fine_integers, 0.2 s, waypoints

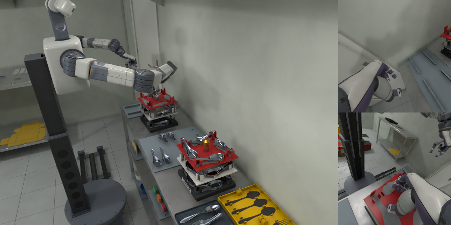R 486 -118 225, -22 -10 -97, -42 91 0, 46, tips 15 17 124, 21 77 125, 4 77 125, -12 78 121, -28 80 109. L 489 301 292, 0 1 -100, -100 0 0, 19, tips 15 -23 124, 15 -70 126, 6 -43 73, -10 -40 66, -21 -39 59. Base. Camera 8 -1467 847, 35 81 -46, 90 -42 -5
48576,-11827,22460,6212,-28362,755,4572,1492,1669,12399,2124,7745,12519,405,7737,12496,-1249,7784,12137,-2769,8026,10902,48907,30143,29214,-22137,22229,70,1877,1489,-2293,12447,1502,-7028,12589,631,-4311,7347,-1000,-4034,6594,-2126,-3877,5913,0,0,0

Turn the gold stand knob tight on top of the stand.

51869,-10522,22462,6201,-28308,742,4537,1499,1664,12399,2120,7705,12517,394,7707,12458,-1254,7792,12134,-2769,7936,10911,49093,30299,29071,-22153,22241,83,1843,1498,-2252,12450,1488,-6984,12585,592,-4360,7295,-1003,-4038,6569,-2092,-3881,5920,-10,0,3
